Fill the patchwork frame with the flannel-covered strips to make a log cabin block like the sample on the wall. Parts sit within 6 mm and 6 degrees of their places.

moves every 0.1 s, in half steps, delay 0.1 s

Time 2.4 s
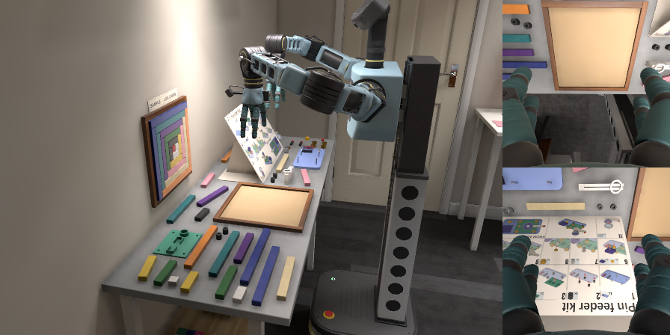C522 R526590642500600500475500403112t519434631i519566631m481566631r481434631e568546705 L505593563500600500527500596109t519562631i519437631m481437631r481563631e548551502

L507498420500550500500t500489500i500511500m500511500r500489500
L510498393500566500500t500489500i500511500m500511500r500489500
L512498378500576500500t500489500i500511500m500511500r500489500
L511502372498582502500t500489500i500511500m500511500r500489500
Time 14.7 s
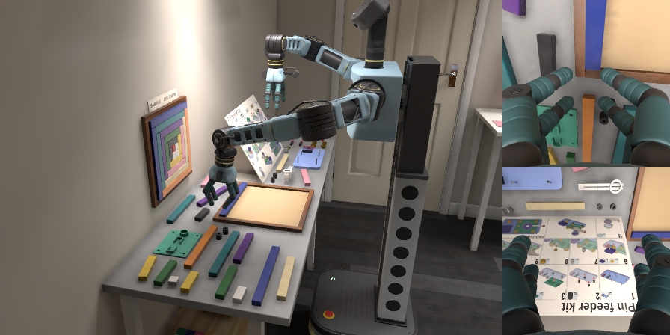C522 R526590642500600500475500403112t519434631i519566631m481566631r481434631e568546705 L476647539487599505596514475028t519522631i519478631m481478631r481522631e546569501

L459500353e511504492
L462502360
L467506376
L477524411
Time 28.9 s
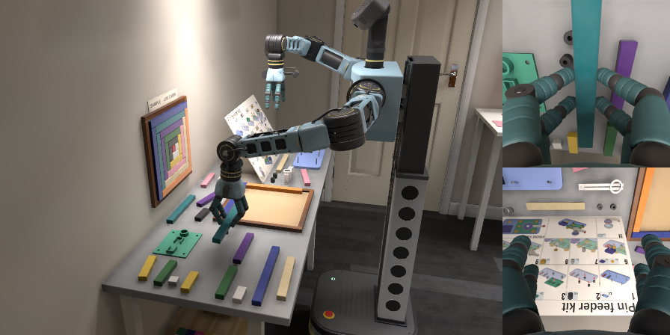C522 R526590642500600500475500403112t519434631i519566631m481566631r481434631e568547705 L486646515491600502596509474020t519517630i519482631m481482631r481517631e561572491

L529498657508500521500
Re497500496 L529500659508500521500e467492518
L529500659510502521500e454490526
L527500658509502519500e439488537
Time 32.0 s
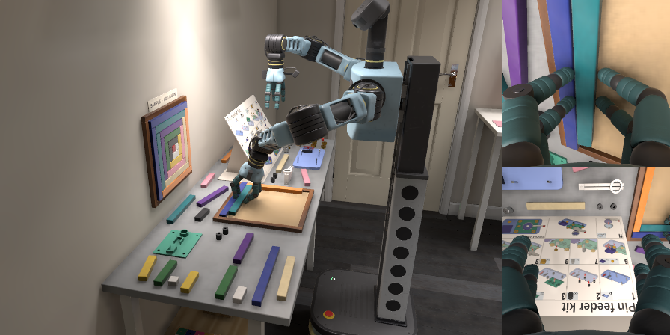C522 R526590642500600500475500403112t519434631i519566631m481566631r481434631e568547705 L494659574466593510590536475025t518520631i519479631m481479631r481520631e540573506

L498498502t500501500i500499500m500499500
L494498503
L492500503t500501500
L492498503
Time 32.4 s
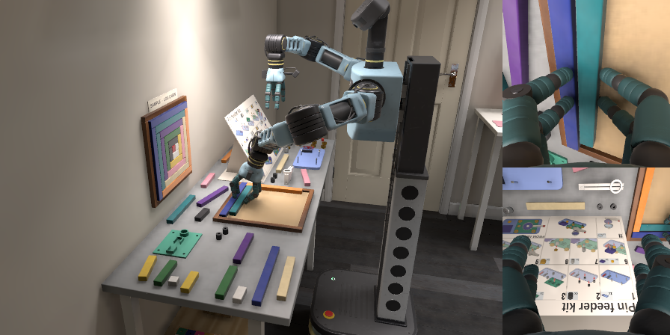C522 R526590642500600500475500403112t519434631i519566631m481566631r481434631e568547705 L493658574466593510590536475027t518522631i519478631m481478631r481522631e540573506

L498496502
L502488500
L506464499
L507442493
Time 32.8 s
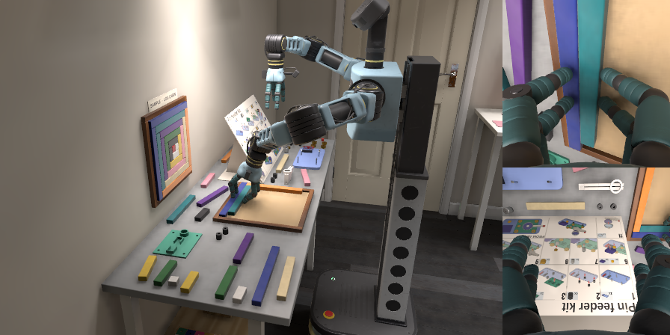C522 R526590642500600500475500403112t519434631i519566631m481566631r481434631e568547705 L492658575466593510590536475028t518522631i519478631m481478631r481522631e540573507

L512440476498500498500
L518452448497500496500
L527474410497498492500
L537488380496498489500
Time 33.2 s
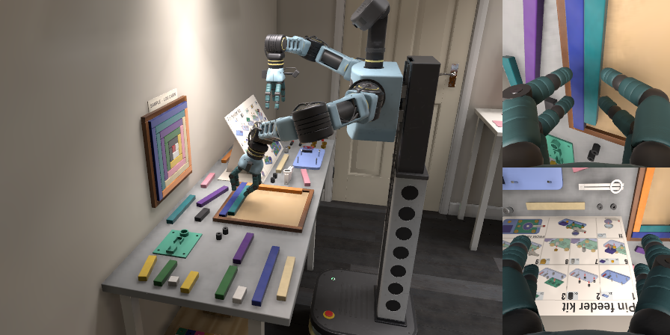C522 R526590642500600500475500403112t519434631i519566631m481566631r481434631e568547705 L494649571466594509590535475028t518522631i519478631m481478631r481522631e545571501

L543496359496498487500
L546498352495498485500
L546500350495498485500
L546500352495498485500e618520468
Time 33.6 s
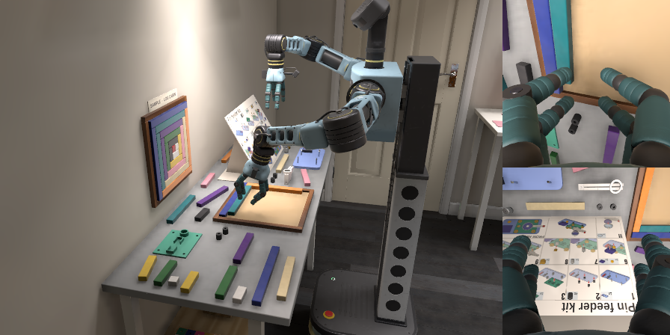C522 R526590642500600500475500403112t519434631i519566631m481566631r481434631e568547705 L500647548473596507593528475028t518522631i519478631m481478631r481522631e565573489

L546500350495498485500e608522480
L546500350495498485500e601518487
L548500350495498485500e586516496
L547500348493498485500
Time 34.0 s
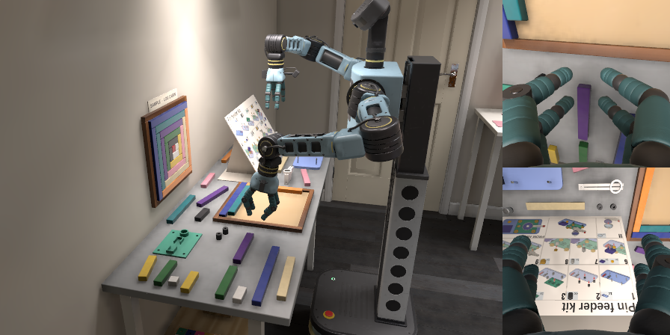C522 R526590642500600500475500403112t519434631i519566631m481566631r481434631e568547705 L508647522481598505595519476028t518522631i519478631m481478631r481522631e585576485

L545500348493498485500
L545500348493498485500
L546498350493498485500e531504503
L546498352493498485500
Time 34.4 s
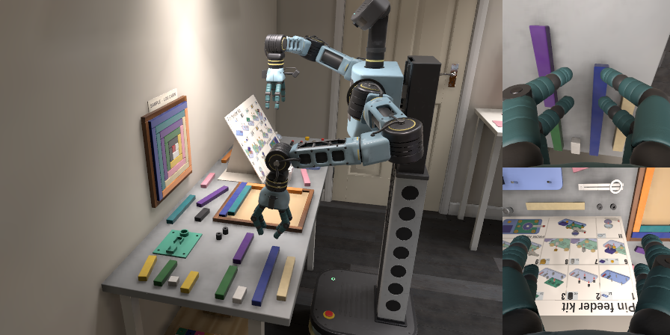C522 R526590642500600500475500403112t519434631i519566631m481566631r481434631e568547705 L516648496490599503597511476028t518522631i519478631m481478631r481522631e597577485

L542504367496500487500
L536512386496500489500
L523530423
L513544457
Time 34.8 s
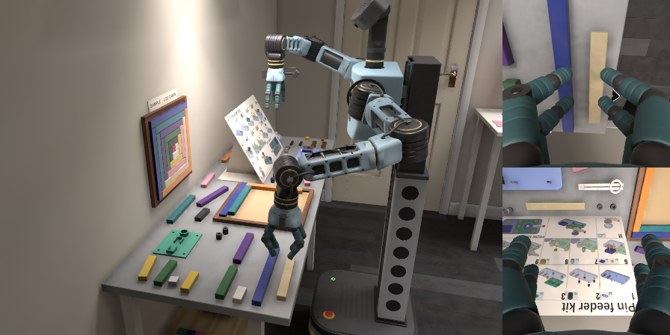C522 R526590642500600500475500403112t519434631i519566631m481566631r481434631e568547705 L524648472498600502597503476028t518522631i519478631m481478631r481522631e599578485

L505542483496498499500
L503528495
hold
hold
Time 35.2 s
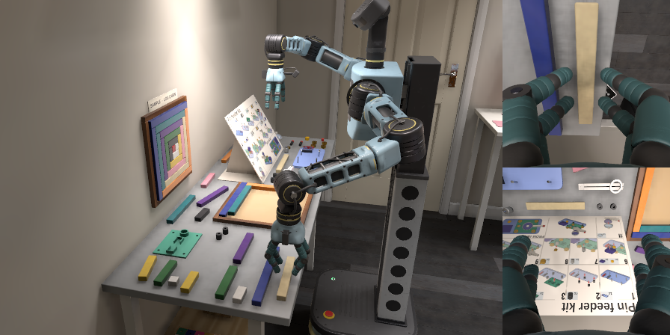C522 R526590642500600500475500403112t519434631i519566631m481566631r481434631e568547705 L525656467500600500597500477028t518522631i519478631m481478631r481522631e597577485

hold
L502510500
L500520500
L500528500
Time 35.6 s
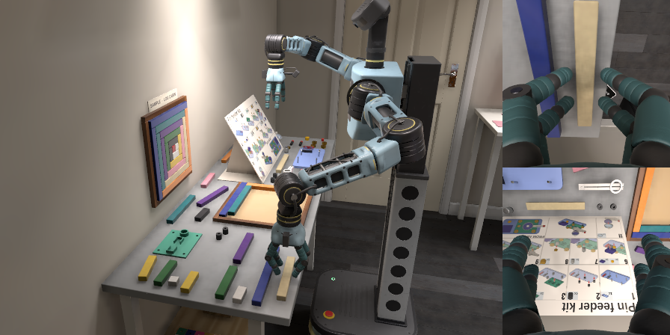C522 R526590642500600500475500403112t519434631i519566631m481566631r481434631e568547705 L525657467500600500597500477028t518522631i519478631m481478631r481522631e596577485

L500528502
Le494508501
L502508502
L502500502
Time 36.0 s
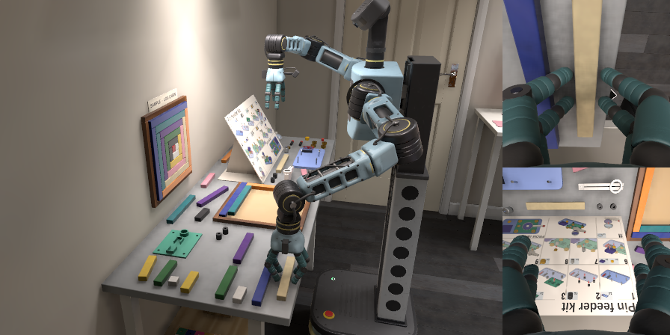C522 R526590642500600500475500403112t519434631i519566631m481566631r481434631e568547705 L525661466500600500597500477028t518522631i519478631m481478631r481522631e594578485

hold
hold
Lt500496500i500505500m500505500r500495500
hold
Lt500496500m500505500r500495500
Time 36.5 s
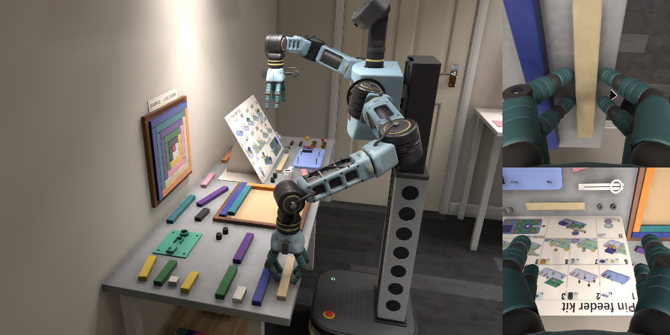C522 R526590642500600500475500403112t519434631i519566631m481566631r481434631e568546705 L525662467500600500597500477024t518520631i519480631m481480631r481520631e595578485

Lt500496500i500504500m500501500r500499500
Lt500498499i500505498m500505498r500495498
Lt500497498i500507497m500508497r500492497
L502496502t500497499i500506498
L502486502m500506498r500494498
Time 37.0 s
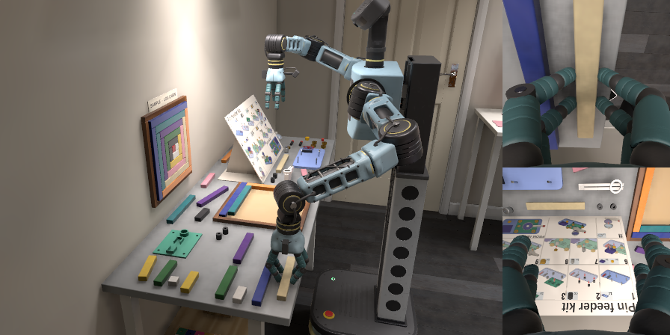C522 R526590642500600500475500403112t519434631i519566631m481566631r481434631e568546705 L525662466500600500597500477020t518519630i519483631m481482631r481518631e595578485

L502470502
L503442504500502500500
L502418512500504500500
L501422540500514502500
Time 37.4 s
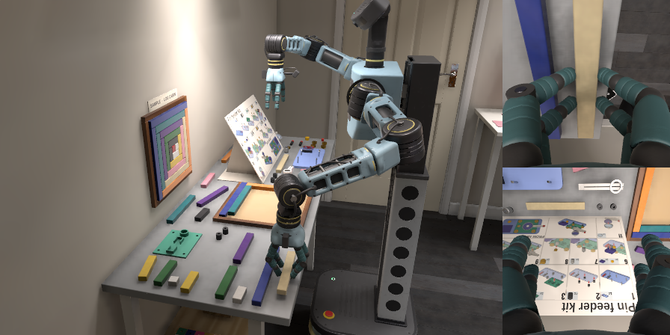C522 R526590642500600500475500403112t519434631i519566631m481566631r481434631e568546705 L525655467500600500597500477020t518518631i519482631m481482631r481518631e596578485

L502442571503526506500e529500503
L502468609503542508500e531506505
L501486636506552511500e523504504
L499496652508558511500e517506503
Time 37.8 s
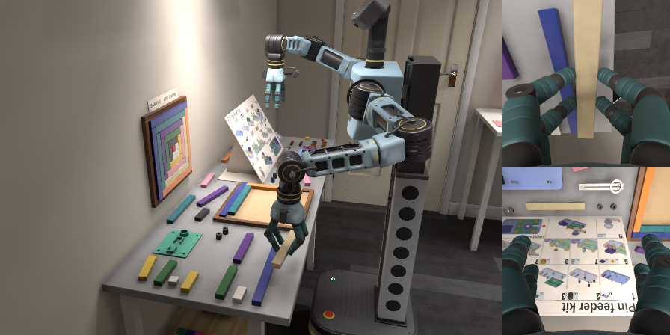C522 R526590642500600500475500403112t519434631i519566631m481566631r481434631e568547705 L525646480496600501592504460020t518518631i519482631m481482631r481518631e602577485

L500498658510560510500
L500498658510560510500
L501500660512560510500e475502496
L501500660514560510500
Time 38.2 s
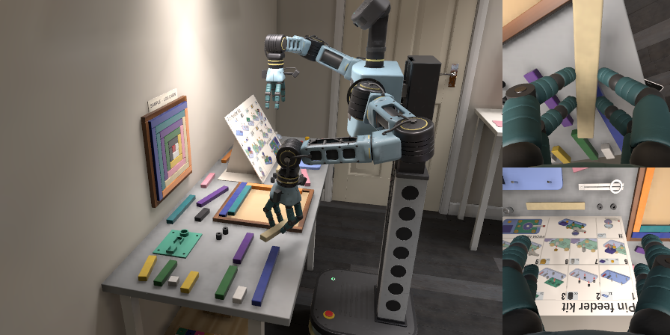C522 R526590642500600500475500403112t519434631i519566631m481566631r481434631e568546705 L524646506491599507572511431020t518518631i519482631m481482631r481518631e603577486

L499498660514560508500
L501498660513560506500
L501498660515562506500e406492498
L501500660515562506500e388490507
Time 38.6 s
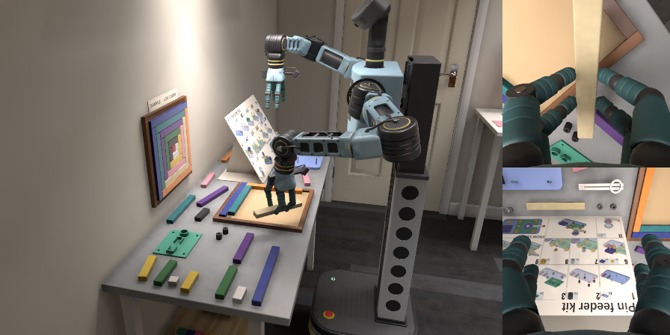C522 R526590642500600500475500403112t519434631i519566631m481566631r481434631e568546705 L523646534491598517543519412020t518518631i519482631m481482631r481518631e593576484

L501500660515560504500
L501498660516560501500
L500498658516560501500
L500498654516560501500
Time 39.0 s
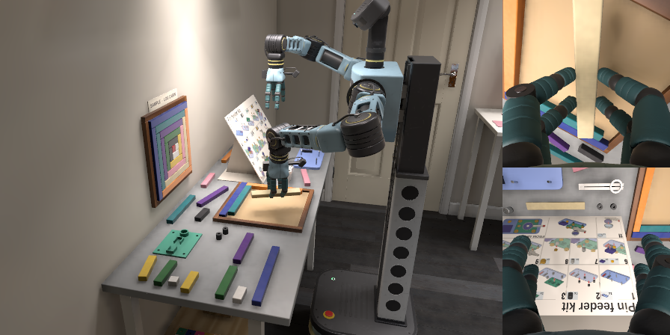C522 R526590642500600500475500403112t519434631i519566631m481566631r481434631e568547705 L523646562498596527509527404020t518518631i519482631m481482631r481518631e572574487

L500502646514556500500e361478578
L502514617512544498500e391486573
L502526583510530498500e421496560
L501536544e456506540
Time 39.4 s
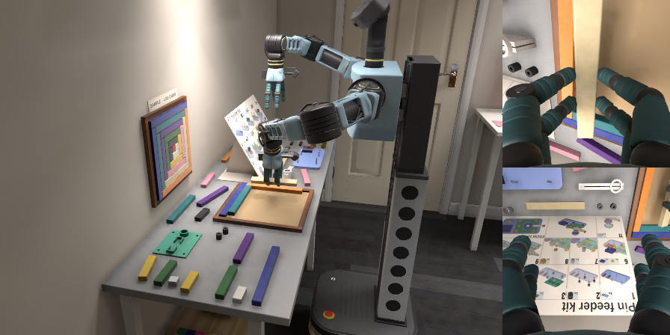C522 R526590642500600500475500403112t519434631i519566631m481566631r481434631e568546705 L522647585508594533480534408020t518518631i519482631m481482631r481518631e548570499

L501536520e475506522
L503526506502502502500
hold
hold
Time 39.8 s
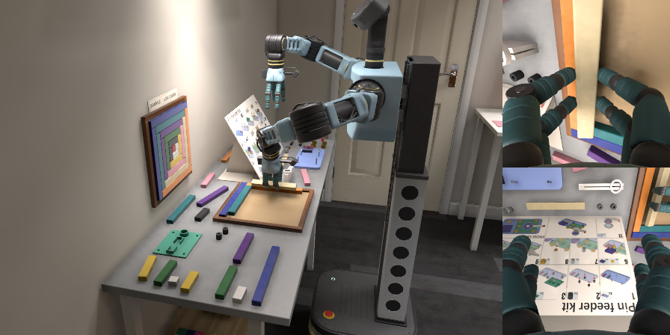C522 R526590642500600500475500403112t519434631i519566631m481566631r481434631e568547705 L522653589509593535476536410020t518518631i519482631m481482631r481518631e542571504

hold
L500502500
L500508500
L500520500
L500528502
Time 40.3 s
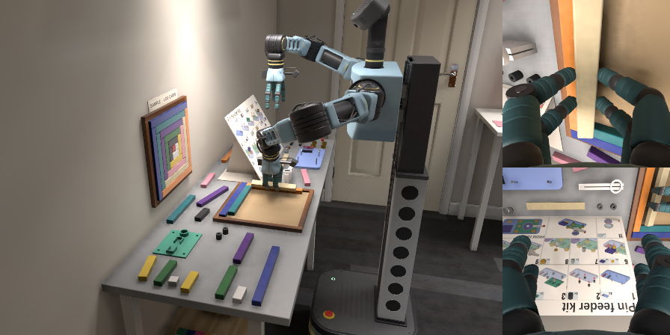C522 R526590642500600500475500403112t519434631i519566631m481566631r481434631e568547705 L522654589509593535475536410020t518518631i519482631m481482631r481518631e542572504

L499526506
L495516507
L497508507
hold
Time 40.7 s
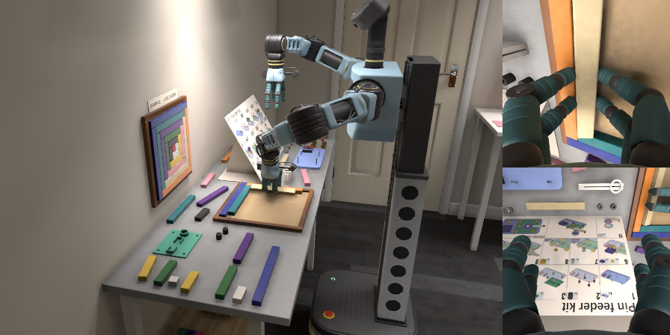C522 R526590642500600500475500403112t519434631i519566631m481566631r481434631e568547705 L521658589509593535475536410020t518518631i519482631m481482631r481518631e540573506

L502500502
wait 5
L502500500
hold
hold
Lt500498499i500503499m500503499r500497499
Lt500501500i500501500m500501500r500501500
Lt500502500i500498500m500498500r500502500
Lt500503500i500497500m500497500r500503500
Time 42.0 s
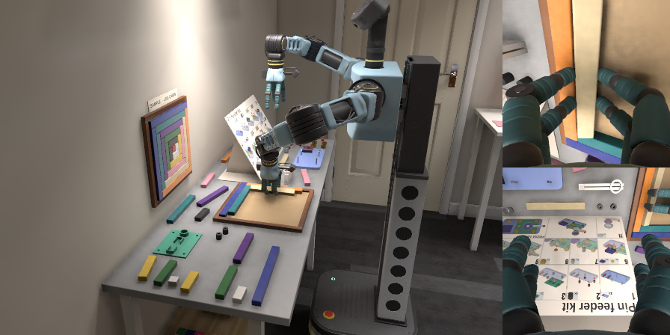C522 R526590642500600500475500403112t519434631i519566631m481566631r481434631e568547705 L521659589509593535475536410021t518519631i519482631m481482631r481519631e540573506

hold
Li500498500m500498500
L503498504
L503498506m500499500r500501500
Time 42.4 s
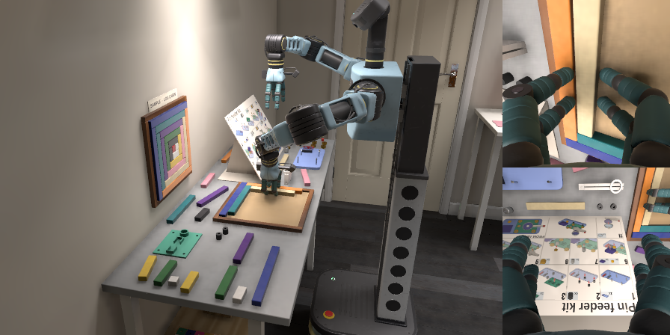C522 R526590642500600500475500403112t519434631i519566631m481566631r481434631e568547705 L521659589509593535475536410026t518521631i519479631m481479631r481521631e540573506

L504498510
L504500510i500499500
L503498508
L502494502
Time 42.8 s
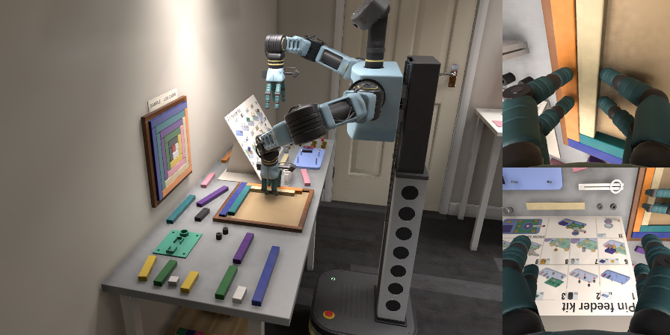C522 R526590642500600500475500403112t519434631i519566631m481566631r481434631e568547705 L521659591509593535475536410027t518522631i519479631m481478631r481522631e539573507

L502476500
L502450498498498500500
L491438497496492501500
L473446496494480501500
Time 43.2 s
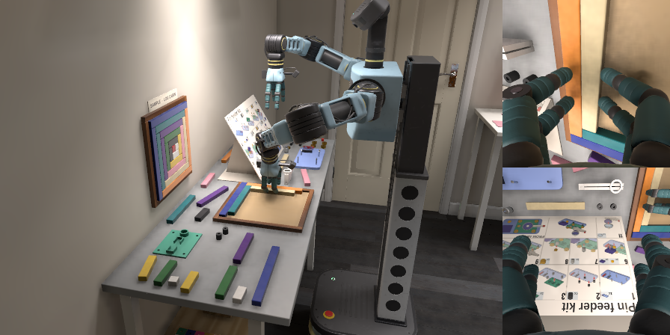C522 R526590642500600500475500403112t519434631i519566631m481566631r481434631e568547705 L521655591509593535476536410028t518522631i519478631m481478631r481522631e540572506

L447464497490462500500
L418482496484444501500e476480526
L398492495480432499500e463480545
L388496495478424500500
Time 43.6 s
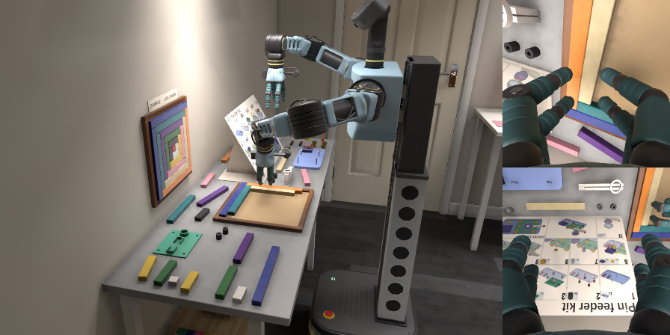C522 R526590642500600500475500403112t519434631i519566631m481566631r481434631e568547705 L513648590503595531494531405028t518522631i519478631m481478631r481522631e539569507

L385498493477422498500
L383498493477420496500
L383498493478420492500
L381498494480420489500e455500593
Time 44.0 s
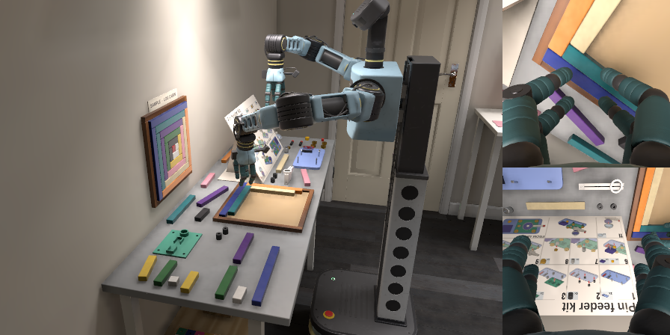C522 R526590642500600500475500403112t519434631i519566631m481566631r481434631e568547705 L492648588494598516538517409028t518522631i519478631m481478631r481522631e532567517

L389500492482426489500
L399504493484432491500
L424518495488448492500
L453538498493466495500
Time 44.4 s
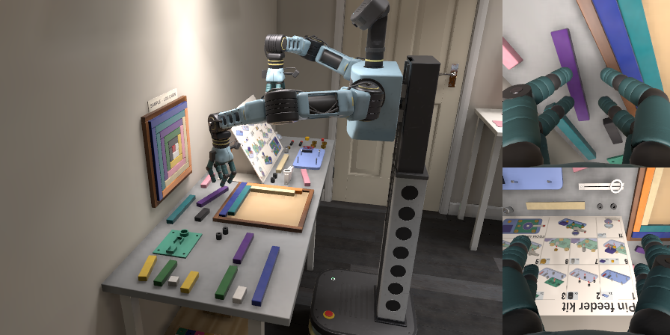C522 R526590642500600500475500403112t519434631i519566631m481566631r481434631e568546705 L472648586498600503575504434028t518522631i519478631m481478631r481522631e525568532

L480546499
L494540499
L500524500500498502500
hold
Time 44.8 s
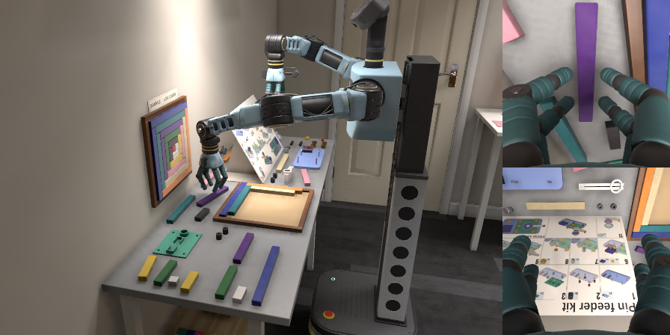C522 R526590642500600500475500403112t519434631i519566631m481566631r481434631e568546705 L466655586501600500584499446028t518522631i519478631m481478631r481522631e523574541

L502502500
hold
hold
L504510499
L504520499
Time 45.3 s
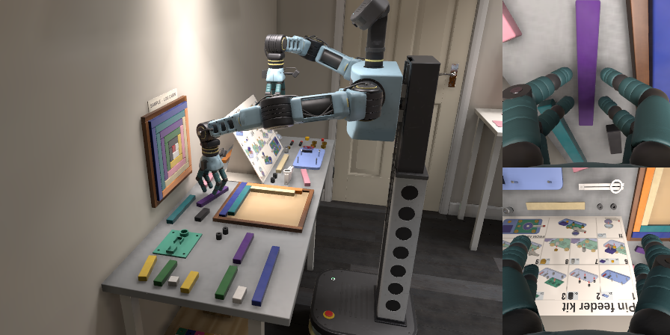C522 R526590642500600500475500403112t519434631i519566631m481566631r481434631e568546705 L466656586500600500585500447028t518522631i519478631m481478631r481522631e523574541

L504528501
L502528500
L502520500
hold
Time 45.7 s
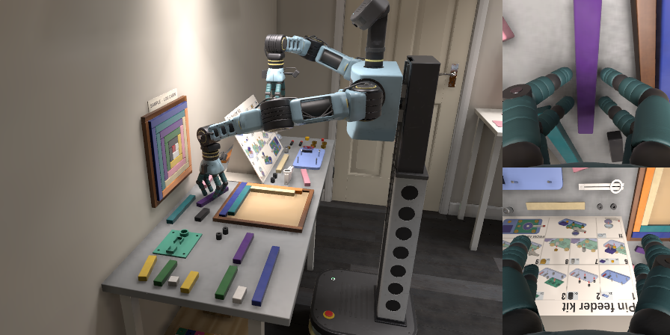C522 R526590642500600500475500403112t519434631i519566631m481566631r481434631e568546705 L466660586500600500585500447028t518522631i519478631m481478631r481522631e523577542

hold
hold
Lt500496500i500505500m500505500r500495500
hold
Lt500496500m500505500r500495500
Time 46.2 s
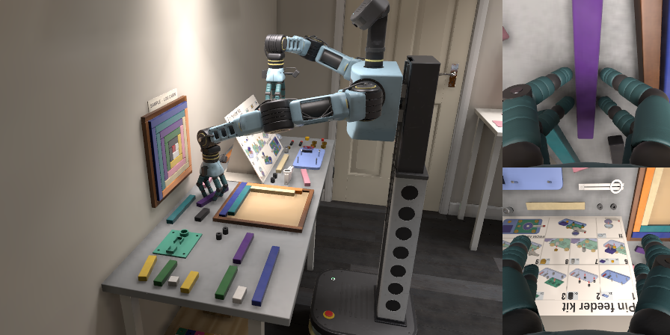C522 R526590642500600500475500403112t519434631i519566631m481566631r481434631e568546705 L466662585500600500585500447026t518521631i519479631m481479631r481521631e523578542

Lm500501500r500498500
Lt500497499i500505498m500505498r500495498
Lt500497499i500507498m500507498r500493498
L502496502
L502486502t500497499i500506498
L504470501m500506498r500494498e500478498
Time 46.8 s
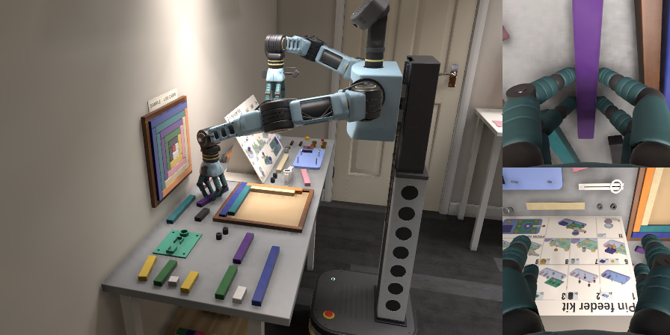C522 R526590642500600500475500403112t519434631i519566631m481566631r481434631e568546705 L466662586500600500585500447020t518518631i519482631m481482631r481518631e523578542

L506440499
L513418494500498502500
L535422482506492509500
L566442469509484517500
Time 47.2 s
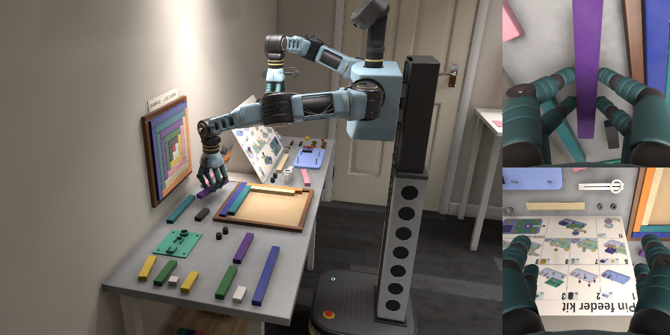C522 R526590642500600500475500403112t519434631i519566631m481566631r481434631e568546705 L467652585499600500585501447020t518518631i519482631m481482631r481518631e523572540

L603468452515474528500
L630486441516468534500e579472353
L641498444518468535500e590496363
L632506451518470532500e593524381
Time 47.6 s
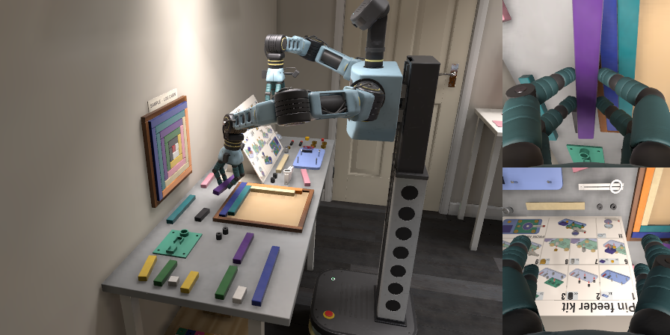C522 R526590642500600500475500403112t519434631i519566631m481566631r481434631e568546705 L483646577480598506590520461020t518518631i519482631m481482631r481518631e532564517

L598520467512478524500e568538424
L559536480507486515500e538532459
L529540493e510520488
L512534498e498510500
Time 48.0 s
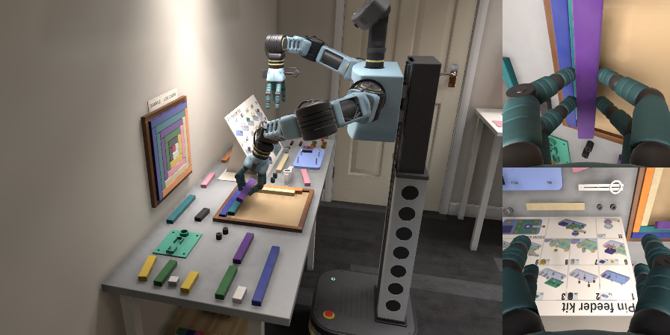C522 R526590642500600500475500403112t519434631i519566631m481566631r481434631e568547705 L499650571466593510590536474020t518518631i519482631m481482631r481518631e545569501

hold
hold
hold
L502500502
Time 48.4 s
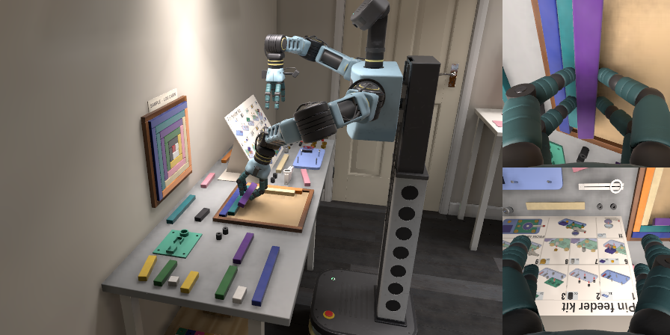C522 R526590642500600500475500403112t519434631i519566631m481566631r481434631e568547705 L499654571466593510590536475020t518518631i519482631m481482631r481518631e545570501

L502500502
hold
L502502500500498500500
L502508502
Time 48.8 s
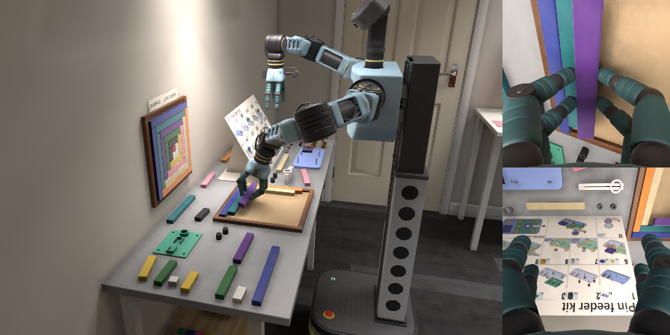C522 R526590642500600500475500403112t519434631i519566631m481566631r481434631e568547705 L499654571466593509590536475020t518518631i519482631m481482631r481518631e545570501

L500518502
L501526504
L501522506
L502516510
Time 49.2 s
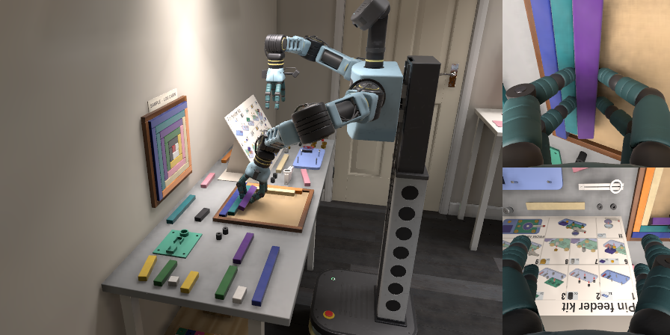C522 R526590642500600500475500403112t519434631i519566631m481566631r481434631e568547705 L499657571466594509590535476020t518518631i519482631m481482631r481518631e544571502

hold
hold
hold
hold
Lt500498499i500502499m500503499r500497499
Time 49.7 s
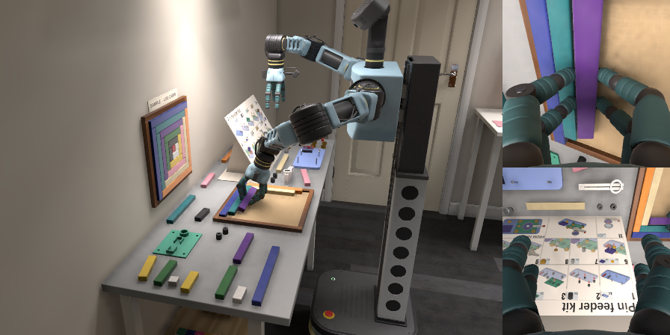C522 R526590642500600500475500403112t519434631i519566631m481566631r481434631e568547705 L499659572466593509590536476020t518518631i519482631m481482631r481518631e542572504

L500500502t500501500i500500501m500501500r500501500
Lt500502500i500498500m500498500r500502500
Lt500503500i500497500m500497500r500503500
Lm500497500
Lt500501500
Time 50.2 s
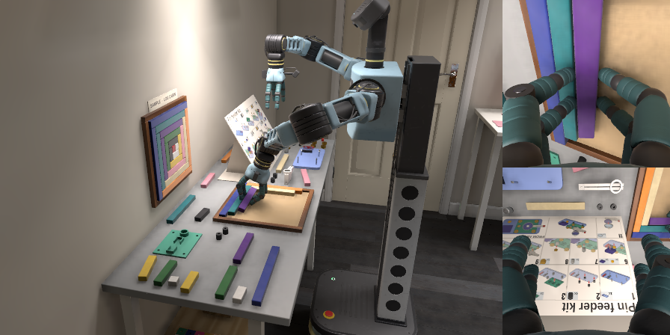C522 R526590642500600500475500403112t519434631i519566631m481566631r481434631e568547705 L499659572466593509590536476024t518521631i519481631m481481631r481521631e542572504

hold
L498498502
L494498503
L492498503m500499500
L496496503
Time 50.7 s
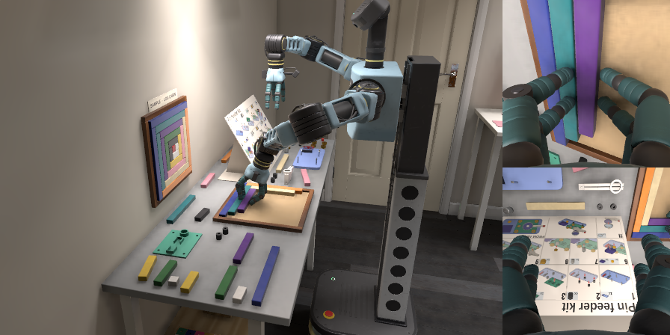C522 R526590642500600500475500403112t519434631i519566631m481566631r481434631e568547705 L498659572466593509590536476027t518522631i519479631m481479631r481522631e542572504

L500494500i500499500
L502476500
L502450502
L492438512
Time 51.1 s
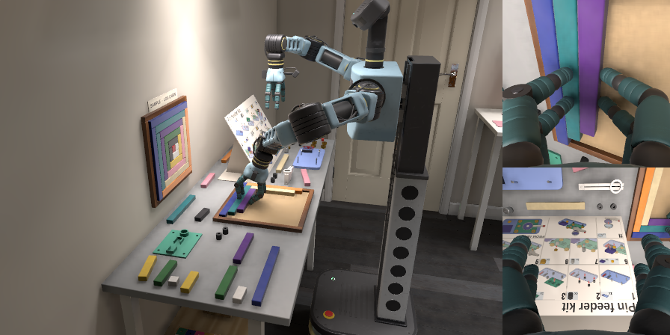C522 R526590642500600500475500403112t519434631i519566631m481566631r481434631e568547705 L498658572466594509590535476027t518522631i519478631m481478631r481522631e542572504

L472446525
L443464546502500500500e457478548
L414482569504500499500t500501500
L398492590513500494500
